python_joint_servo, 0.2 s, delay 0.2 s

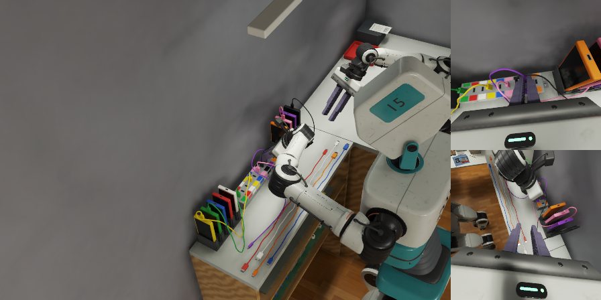R joints 88 80 -64 118 -67 79 -23, 420 -254 231, 28 49 -83, 89 -45 3, 28. L joints 98 -6 -110 76 -119 68 92, 602 -84 76, 64 0 -76, -1 -100 0, 7. Torso joints 352. Base. Camera -141 1035 1544, 44 -53 -72, -83 -55 -11
right.servo_j([1.528, 1.393, -1.110, 2.052, -1.170, 1.381, -0.394])
right.gripper.move(0.028)
left.servo_j([1.711, -0.096, -1.924, 1.318, -2.078, 1.190, 1.610])
left.gripper.move(0.007)
torso.move(0.352)
base.move(0.000, 0.000, 0.000)

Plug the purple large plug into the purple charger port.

right.servo_j([1.527, 1.392, -1.110, 2.051, -1.171, 1.381, -0.394])
left.servo_j([1.695, -0.101, -1.933, 1.309, -2.090, 1.181, 1.616])
left.gripper.move(0.000)
